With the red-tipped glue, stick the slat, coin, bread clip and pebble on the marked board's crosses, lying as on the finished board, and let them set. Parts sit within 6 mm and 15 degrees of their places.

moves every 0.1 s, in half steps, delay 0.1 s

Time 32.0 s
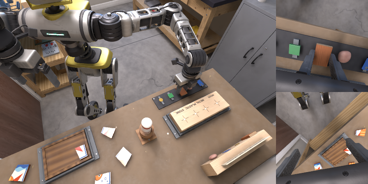C557 R416594321500600500600500491110e346550335 L553647348499600500590500544035e538590419

L513460492
L528450483
L546450471
L561456464
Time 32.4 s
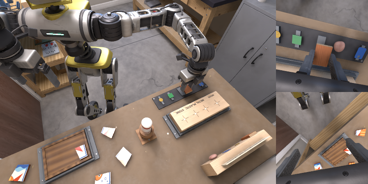C557 R416594321500600500600500491110e346550335 L559637345499600500590501544035e540588414

L570472458
L576490455
L580498453
L579500452
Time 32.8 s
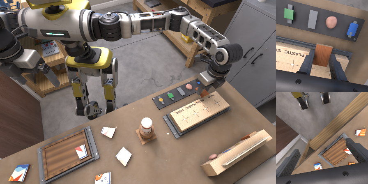C557 R416594321500600500600500491110e346550335 L575633335498600500590501544035e544586399

L571504456
L560510466
L537516481
L514520493
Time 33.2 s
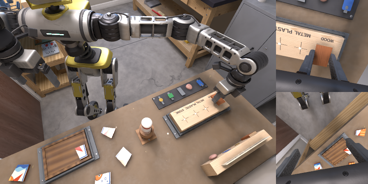C557 R416594321500600500600500491110e346550335 L587635327499600500590501544035e545585385

L506514499
hold
hold
hold
L500506500
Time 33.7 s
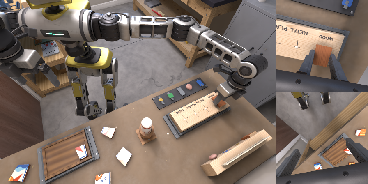C557 R416594321500600500600500491110e346550335 L588636327499600500590501544035e545585385

L498514499
L498516499
L500514500
L500510500
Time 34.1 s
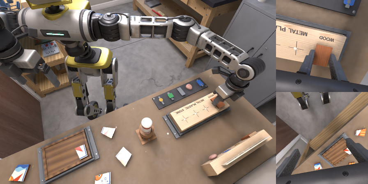C557 R416594321500600500600500491110e346550335 L588639327499600500590501544035e545586385

L500504500
hold
hold
L500502500500500500514
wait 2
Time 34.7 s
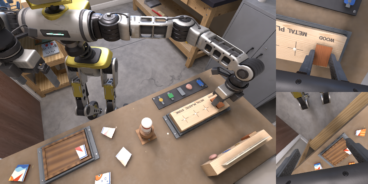C557 R416594321500600500600500491110e346550335 L588640327500600500590500544049e545586385

hold
L500492500
L500478500
L487468501
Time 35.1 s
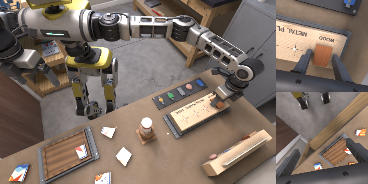C557 R416594321500600500600500491110e346550335 L588639327500600500590500544049e545585385

L466464504
L442472507e502506543
L417490512e500508553
L402502513e496508555
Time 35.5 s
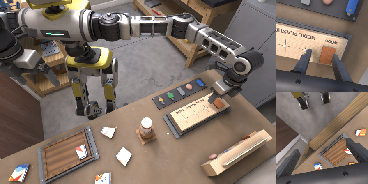C557 R416594321500600500600500490110e346550336 L578632328500600500590500544049e545586393

Re498502499 L396504514e494506549
L395504513e493506539
L395504513e494506534
L399510514
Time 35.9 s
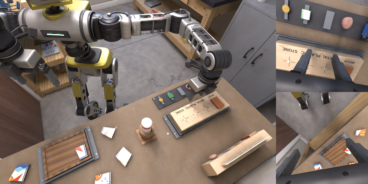C557 R416594321500600500600500491110e346550335 L556633331501600500590500544049e544588403

L402520513
L407530512
L416540510
L433540510
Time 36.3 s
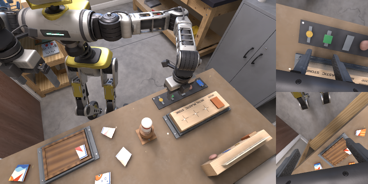C557 R416594321500600500600500491110e346550335 L535638334501600500590500544049e543587406

L455530506
L474516502e500508500
Le500510500
L497500501
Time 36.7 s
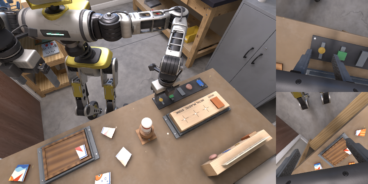C557 R416594321500600500600500491110e346550335 L526643335500600500590500544049e543588406

hold
hold
L502512501500500500486
L502522501
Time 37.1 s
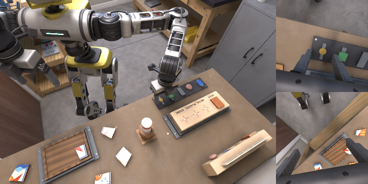C557 R416594321500600500600500491110e346550335 L526643335500600500590500544043e543588406

L502526501
L500524500
L500514500
hold
